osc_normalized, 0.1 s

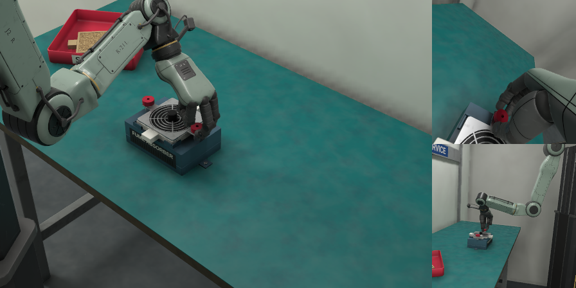R 435 -252 100, 0 0 -100, -59 -81 0, 22, tips 20 35 148, 32 76 150, 8 76 149, -13 52 67. Base. Camera -693 -530 992, 76 16 -63, 21 -98 1

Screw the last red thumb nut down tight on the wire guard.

[-0.002, 0.006, 0.000, 0.000, 0.000, 0.120, 0.57, 0.000, -0.009, 0.001, -0.004, 0.015, 0.001, 0.000, 0.015, -0.002, 0.000, 0.000, 0.000, 0.000, 0.000, 0.000]
